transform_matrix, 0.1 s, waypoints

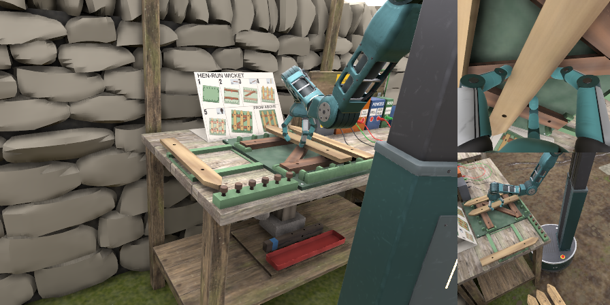R 526 24 51, 0 -1 -100, -42 91 -1, 71, tips 0 -49 153, 36 21 152, -36 21 152. Base. Camera -528 431 388, 93 -13 -35, -11 -99 6
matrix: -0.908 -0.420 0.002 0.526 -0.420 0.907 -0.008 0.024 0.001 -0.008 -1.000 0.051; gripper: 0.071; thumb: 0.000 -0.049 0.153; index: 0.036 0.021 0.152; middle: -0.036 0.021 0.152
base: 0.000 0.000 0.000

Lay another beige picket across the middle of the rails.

matrix: -0.911 -0.413 0.004 0.525 -0.413 0.911 0.002 0.025 -0.005 0.000 -1.000 0.045; gripper: 0.057; thumb: 0.000 -0.036 0.151; index: 0.032 0.012 0.150; middle: -0.034 0.013 0.151
base: 0.000 0.000 -0.001
